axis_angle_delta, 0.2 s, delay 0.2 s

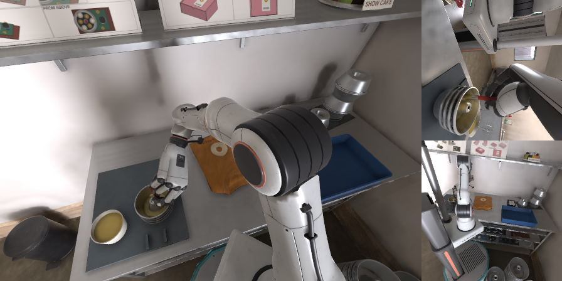R 148 467 1052, -57 45 -69, -65 -76 5, 7, tips 20 52 177, 33 81 178, 9 81 179, -15 61 79, -31 60 72. Base. Head 26 50. Camera 10 192 1645, 58 28 -77, 44 -90 0

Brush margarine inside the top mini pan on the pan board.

position: -1.6 1.4 1.5; rotation: -0.74 -0.21 0.64 0.3; gripper: 0.0; thumb: 0.2 2.1 -0.7; index: -0.3 -1.3 -0.5; middle: -0.1 -1.0 -0.5; ring: 0.1 0.0 0.0; little: 0.0 0.0 0.0
base: 0.0 0.0 0.0
